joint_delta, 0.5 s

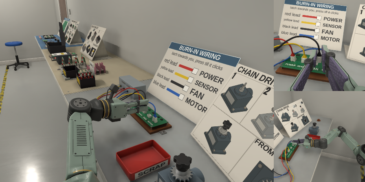R joints 39 98 -70 123 -149 75 69, 808 214 944, 95 25 -16, 27 -96 11, 11. Torso joints 421. Camera 578 -444 1296, 28 88 -39, 95 -30 0

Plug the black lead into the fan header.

R445468451471374547589489
